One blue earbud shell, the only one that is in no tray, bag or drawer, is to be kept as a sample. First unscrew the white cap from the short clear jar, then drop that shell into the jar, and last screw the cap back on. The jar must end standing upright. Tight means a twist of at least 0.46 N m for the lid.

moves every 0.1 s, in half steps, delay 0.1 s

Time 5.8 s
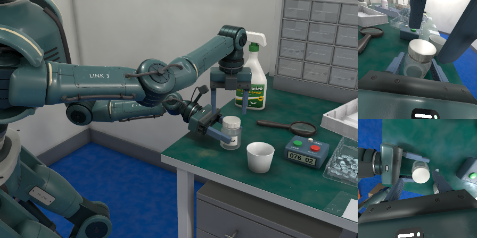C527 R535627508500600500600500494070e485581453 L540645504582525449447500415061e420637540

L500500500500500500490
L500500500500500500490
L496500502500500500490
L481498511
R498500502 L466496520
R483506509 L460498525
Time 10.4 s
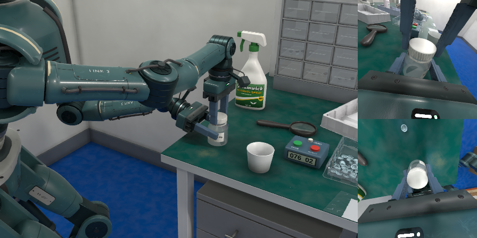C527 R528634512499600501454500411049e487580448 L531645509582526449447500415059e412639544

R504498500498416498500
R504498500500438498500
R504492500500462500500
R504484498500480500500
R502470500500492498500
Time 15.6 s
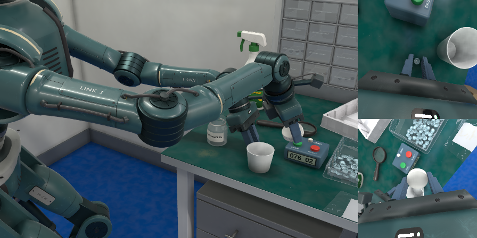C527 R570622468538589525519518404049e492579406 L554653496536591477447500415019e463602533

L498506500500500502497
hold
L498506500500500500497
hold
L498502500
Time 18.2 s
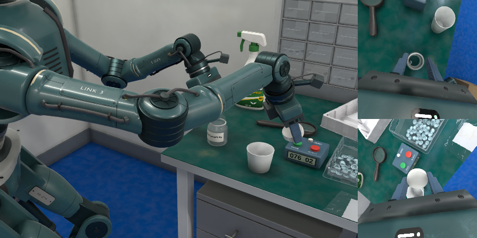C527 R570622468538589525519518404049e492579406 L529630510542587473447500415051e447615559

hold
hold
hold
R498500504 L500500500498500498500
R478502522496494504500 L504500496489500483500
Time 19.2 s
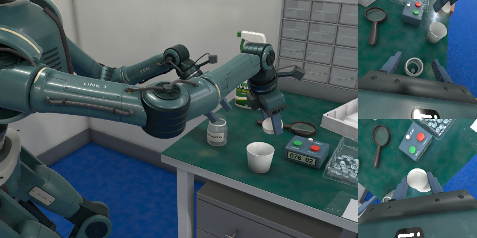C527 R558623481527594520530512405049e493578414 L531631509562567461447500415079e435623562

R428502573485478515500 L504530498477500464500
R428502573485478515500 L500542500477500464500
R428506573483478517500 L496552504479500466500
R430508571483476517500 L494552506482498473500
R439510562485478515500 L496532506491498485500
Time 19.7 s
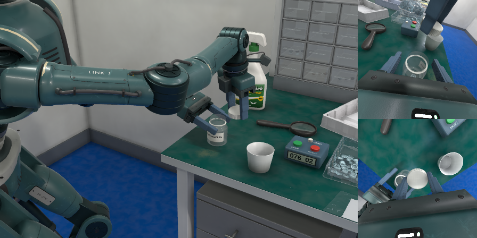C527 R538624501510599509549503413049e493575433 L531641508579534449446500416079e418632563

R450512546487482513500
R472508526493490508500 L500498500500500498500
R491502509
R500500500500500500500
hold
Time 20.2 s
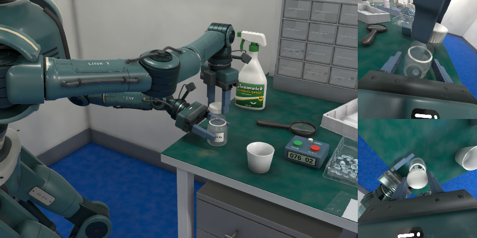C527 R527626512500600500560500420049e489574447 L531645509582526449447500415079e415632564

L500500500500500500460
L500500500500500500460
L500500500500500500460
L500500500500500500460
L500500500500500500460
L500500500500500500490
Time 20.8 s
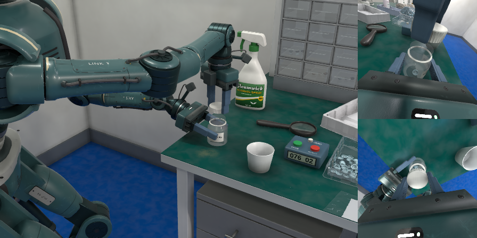C527 R527626512500600500560500420049e489574447 L531645509582526449447500415059e415632564

L500500500500500500490
L500500500500500500490
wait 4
R498514498509500491500
R494528496515500481500
R494530494511500487500
R498522500504502496500
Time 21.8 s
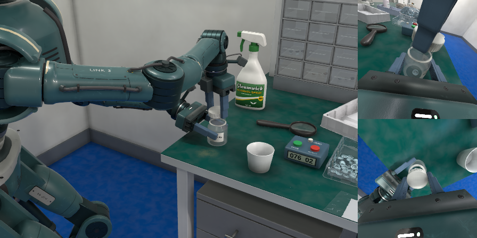C527 R526630511509599507560501420049e491577440 L531645509582526449447500415059e415632564

R504512506502514500500
R507508509502528504500
R506506506495546512500
R500508502489556519500
R496508500491544513500
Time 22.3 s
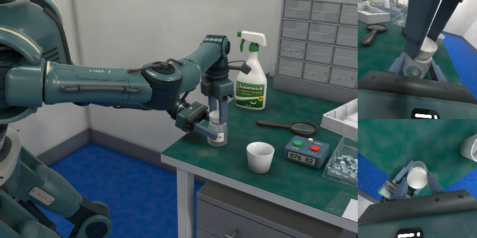C527 R527633512504600504536502407049e490579442 L531645509582526449447500415059e415632564

R496508498496526506500
R496506498500512502500
L502500500
hold
hold
R498504500500518502500
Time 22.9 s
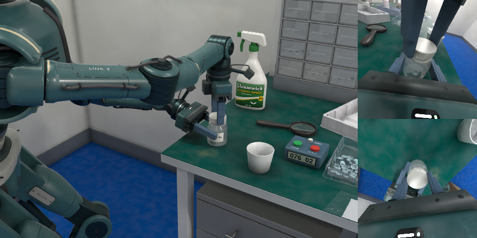C527 R527634512501600500518500402049e488578447 L530645509582526449447501415059e415632565

R498504502500542502500
R496504502500568500500e498512502
R496504502500592500500
R496504502500602502500
R496504504500604502500
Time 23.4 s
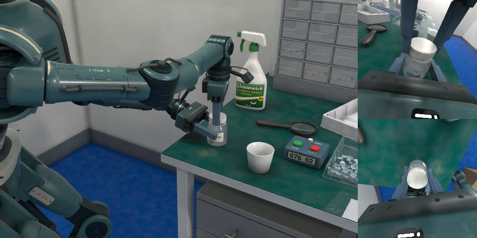C527 R527634512501600500469500405049e488579447 L530645509582526449447500415059e415632565

R496504504500604500500
R496504504500604500500 L502500500500500500500
R496504506502604502500
R496504506502604502500e494514506
R498504506502604502500
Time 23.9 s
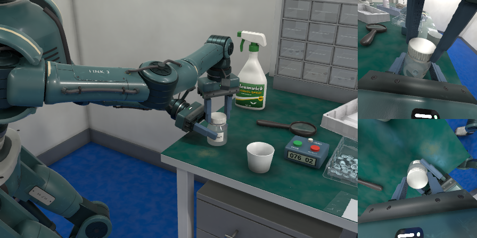C527 R527634512501600500403501475049e487580448 L530644509582526449447500415059e415631565

R498504506502604502500
R498504506502604500500
R498504506502602500500
R500504504502602500500
R500504504502604500500
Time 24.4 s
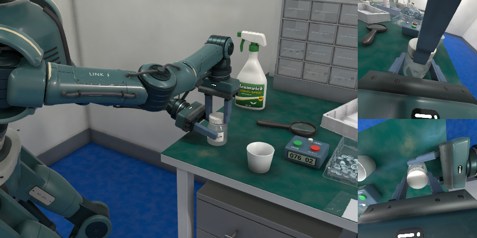C527 R527634512501600499426501567049e486582450 L531645510582526449447500415059e415631565

R500504504502604500500
R500504504502604500500
R500504502502604500500e496514506
R502504502502604500500
R502504502502604500500
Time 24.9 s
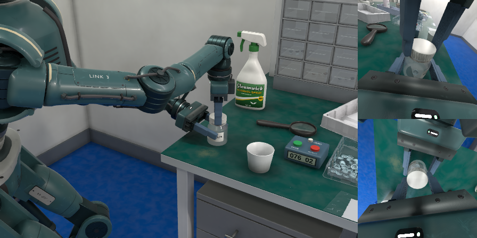C527 R527634512500600499516501599049e485584451 L531645510582526449447500415059e415631565

R502504500502606500500
R500504500502604500500 L500500496
R500504500500600500500
R500504500500584500500
R500504500502564500500
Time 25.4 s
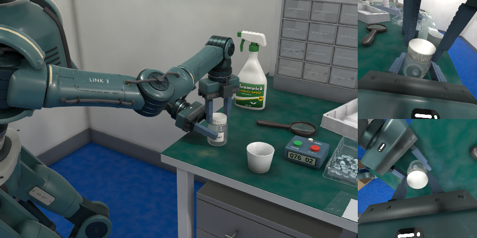C527 R527634512500600500591500542049e484586451 L531645509582526448446500416059e416631565

R500504500502538500500
hold
hold
R502502502500508500531 L502500500498494500529
hold
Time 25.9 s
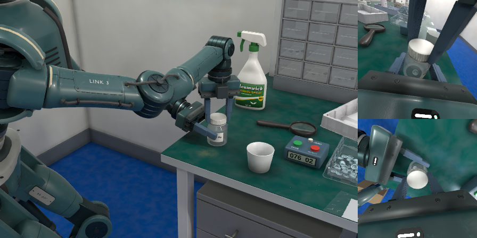C527 R527634512500600500599500517050e484587451 L530645509580526447445500417059e416630567

hold
hold
hold
hold
R500496498502500498500 L498500502502500502500
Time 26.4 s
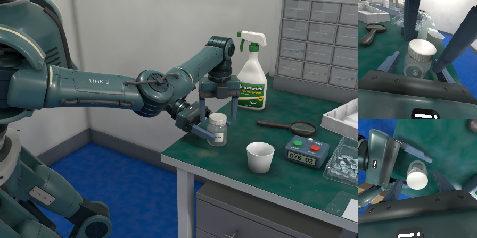C527 R527635512500600500599500514080e484587451 L531644509582526449447500415088e416631565

R498478494508500497500e506518474 L481494511506500506500
R497456488514500495500 L462488521509500513500
R490444475521500490500 L450478530512500521500
R483444461527500488500 L443472536516500527500
R478450450531500486500 L441466538520500530500
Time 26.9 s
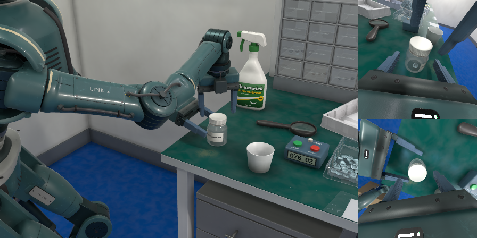C527 R526626509505599510599493513080e486592441 L523642513579537451447500415088e410632567

R474454448533500486500 L443462534520500530500
R475460454531500488500 L450464530516500527500
R483464465525500490500 L458474525512502521500
R491478481515500493500 L475484514509502513500
R496494494
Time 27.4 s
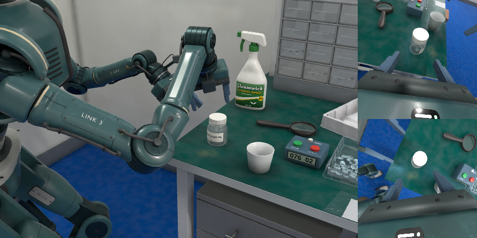C527 R520613496518590539597477508080e484604416 L508632523566563459447500415088e410625577

L500500500
hold
hold
hold
hold
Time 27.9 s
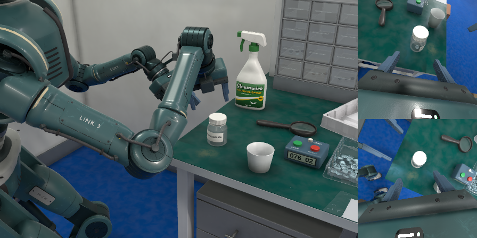C527 R520613496519590540597476508080e484604416 L508632523565564460447500415088e410625578

hold
hold
hold
hold
hold
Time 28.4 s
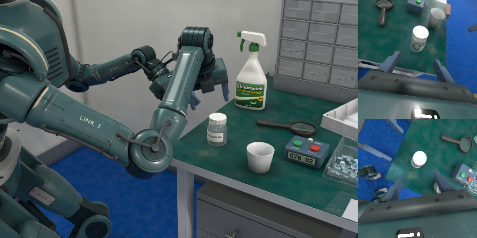C527 R520613496518590540597477508080e484604416 L508632523565564460447500415088e410625578

done
